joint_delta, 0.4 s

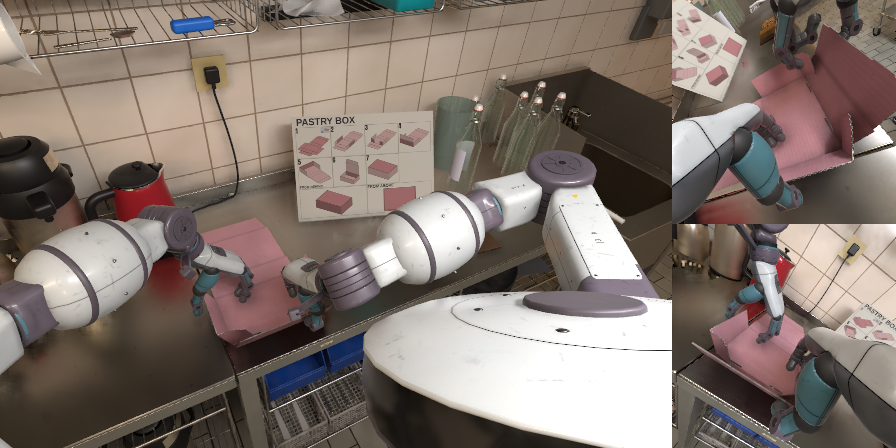R joints 119 40 -100 133 42 -84 94, 607 -24 983, 10 1 -100, 99 6 10, 37, tips 24 18 140, 23 96 143, 8 55 93. L joints 121 41 -104 94 106 -58 -33, 739 121 933, -4 23 -97, -18 96 23, 86, tips 21 -5 153, 30 -111 154, 6 -111 154. Torso joints 441. Base. Camera 75 191 1700, 67 -37 -64, -46 -89 3

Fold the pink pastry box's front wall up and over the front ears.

R505498509480538475507499t499501500i500500500m500500500 L499494492497491496505501t500500500i501498500m500500500 T501 B500500500
